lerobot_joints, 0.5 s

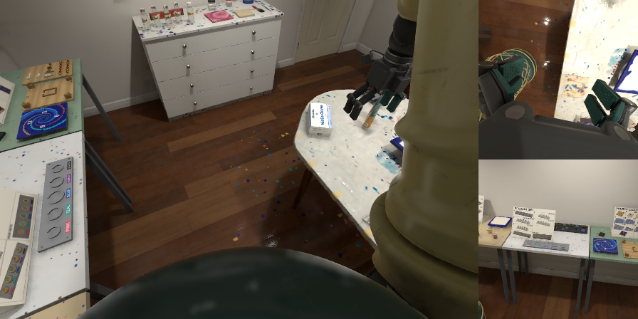R joints 151 -3 -44 122 33 -43 -64, 514 -525 1223, 0 0 -100, 0 -100 0, 112. Torso joints 794. Base. Head -16 51. Camera 123 -22 1637, 60 -17 -78, -28 -96 0
{"j1.pos": 151.2, "j2.pos": -3.1, "j3.pos": -43.7, "j4.pos": 122.2, "j5.pos": 32.9, "j6.pos": -42.9, "j7.pos": -64.4, "grip.pos": 100, "t1.pos": 794.1, "forward.pos": 0.0, "left.pos": 0.0, "turn_left.pos": 0.0, "pan.pos": -16.1, "tilt.pos": 51.1}

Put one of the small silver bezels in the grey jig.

{"j1.pos": 150.9, "j2.pos": -3.3, "j3.pos": -43.6, "j4.pos": 122.0, "j5.pos": 33.0, "j6.pos": -43.0, "j7.pos": -64.2, "grip.pos": 100, "t1.pos": 794.1, "forward.pos": 35.4, "left.pos": 0.0, "turn_left.pos": 0.0, "pan.pos": -16.2, "tilt.pos": 51.1}
